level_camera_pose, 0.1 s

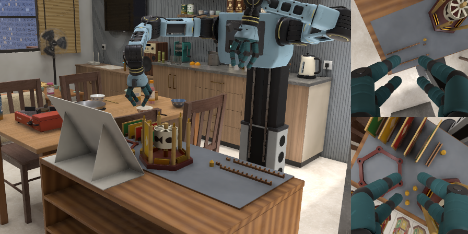R -147 366 1644, 7 96 27, 98 -1 -21, 22, tips 18 -19 131, 19 19 131, -19 19 131, -19 -19 131. L 235 167 1387, -16 98 -8, -45 0 89, 24, tips 19 20 131, 19 -20 131, -19 -20 131, -19 20 131. Base. Camera 590, 0 25 97, 100 -2 0
R463592661507596527598499479022t500500500i500500500m500500500r500500500 L559542597484598492455500589024t500500500i500500500m500500500r500500500 B500500500

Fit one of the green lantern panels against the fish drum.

R464600667514594532592499462022 Lt500499500
